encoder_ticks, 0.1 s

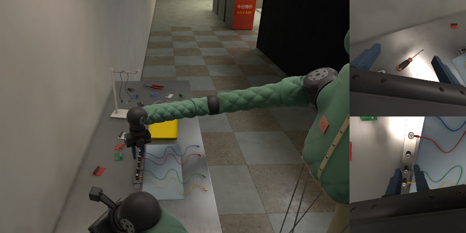R joints 59 35 -55 90 -119 104 111, 870 -218 941, 4 -3 -100, -93 -37 -3, 26. L joints 49 44 -29 101 -117 71 0, 920 304 1118, 63 -42 -66, -55 -83 0, 110. Torso joints 715. Base. Camera 725 803 1721, -2 -87 -49, -100 2 0
2718,2446,1426,3075,691,3229,3316,26,2601,2548,1713,3194,718,2857,2046,110,715,0,0,2048

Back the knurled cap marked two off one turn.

2728,2425,1396,3048,721,3214,3370,26,2601,2549,1713,3194,718,2857,2046,110,716,0,0,2048
